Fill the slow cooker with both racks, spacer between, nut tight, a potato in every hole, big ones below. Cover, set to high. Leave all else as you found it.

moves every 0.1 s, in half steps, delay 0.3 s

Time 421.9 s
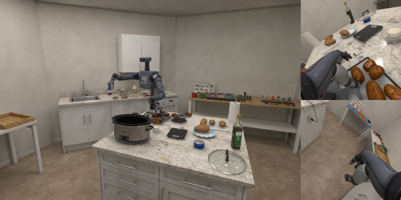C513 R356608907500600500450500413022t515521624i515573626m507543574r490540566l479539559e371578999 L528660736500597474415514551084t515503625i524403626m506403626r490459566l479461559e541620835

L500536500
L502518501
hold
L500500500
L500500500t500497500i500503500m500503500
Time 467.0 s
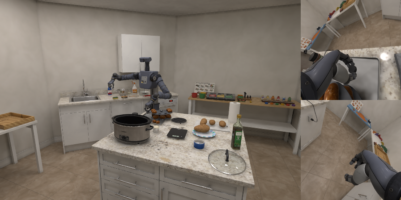C513 R356608907500600500450500413022t515521624i515573626m507543574r490540566l479539559e371578999 L494659787500600500597500525022t515473624i523437625m506437625r490457556l478458551e565624852

L517424494502486501500t501486497m500509497
L529416487500478500500i499506498
L542422480500468500500t501485496
L558438471500458500500
L571456465500450500500
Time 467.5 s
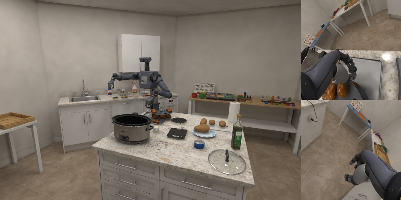C513 R356608907500600500450500413022t515521624i515573626m507543574r490540566l479539559e371578999 L497645785500600500594500534022t515473624i523437625m506437625r490457556l478458551e567622850

L580476461500446500500
L583490460500444500500
L584502459500442500500
L581510459500444500500
L569528464500450500500
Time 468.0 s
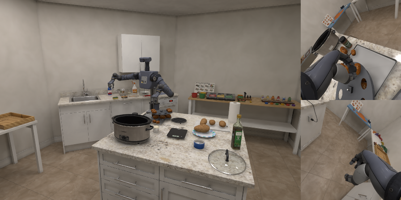C513 R356608907500600500450500413022t515521624i515573626m507543574r490540566l479539559e371578999 L515632776500600500571500571021t515473624i523437625m506437626r490457556l478458551e572618851

L555546472499458497500
L535548483499472497500
L517538491499484497500
L504522498
hold
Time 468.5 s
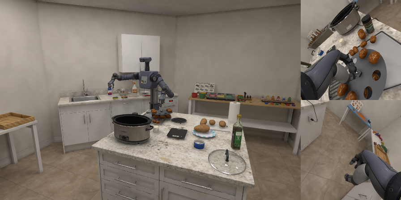C513 R356608907500600500450500413022t515521624i515573626m507543574r490540566l479539559e371578999 L534638767499600500532500595021t515473624i523437625m506437626r490457556l478458551e573621856

L500500500500500500500
hold
L500500500
L500504500
L500510500
L500512500
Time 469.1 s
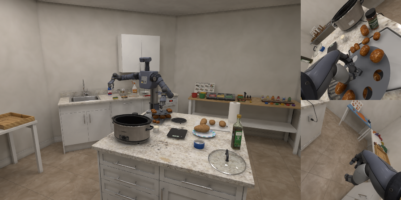C513 R356608907500600500450500413022t515521624i515573626m507543574r490540566l479539559e371578999 L535642766500600500527500596021t515473624i523437625m506437626r490457556l478458551e572623858

L500510500
L502508501
L502508501
L500508500
L499510502
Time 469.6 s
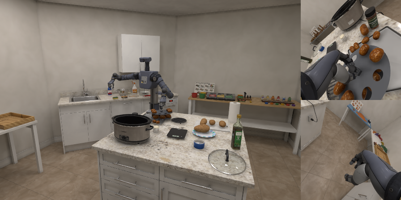C513 R356608907500600500450500413022t515521624i515573626m507543574r490540566l479539559e371578999 L535645766500600500527500596021t515473624i523437625m506437626r490457556l478458551e572624858

L499510502
L500508500t502485496m500510496
hold
hold
L500500500
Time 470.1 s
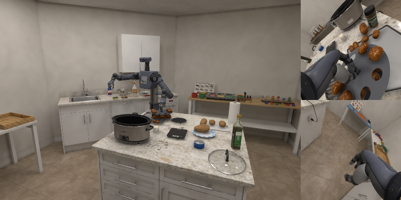C513 R356608907500600500450500413022t515521624i515573626m507543574r490540566l479539559e371578999 L535647766500600500527500596021t515473624i523437625m506437626r490457556l478458551e572625859

hold
L500500500500506500500
L500500500500532500500
L500500500500562500500e518476485
L500500500502584501500
L500500500502598501500t499484496i500506499
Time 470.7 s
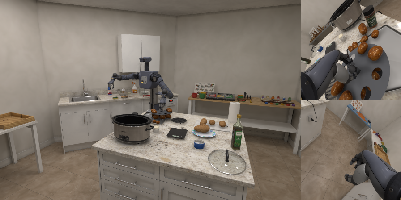C513 R356608907500600500450500413022t515521624i515573626m507543574r490540566l479539559e371578999 L535648766500600500532500595021t516474624i523437625m506437625r490457556l478458551e572625859

L499500502500602500500
L499500502499602502500e483452433
L497500501499604502500
L498500499500602500500t499488497i499504499m500507497
L500500500500592500500t500496499i500501500m500502499
